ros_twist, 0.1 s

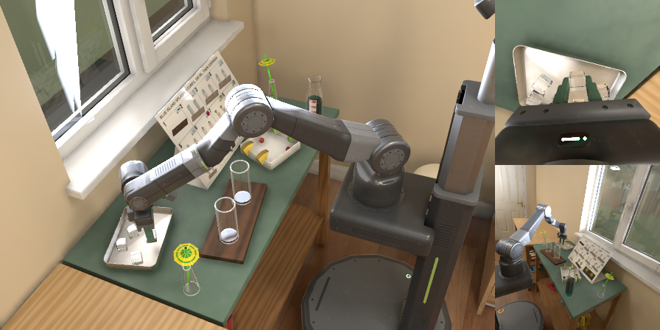R 635 381 53, 0 0 -100, -58 82 0, 30. Base. Camera -104 1158 1220, 34 -66 -67, -91 -41 -6

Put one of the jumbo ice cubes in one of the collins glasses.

twist: {linear: {x: -0.089, y: -0.045, z: 0.137}, angular: {x: 0.00, y: 0.00, z: -0.22}}
gripper: {position: 0.028}
cmd_vel: {linear: {x: 0.000, y: 0.000}, angular: {z: 0.00}}
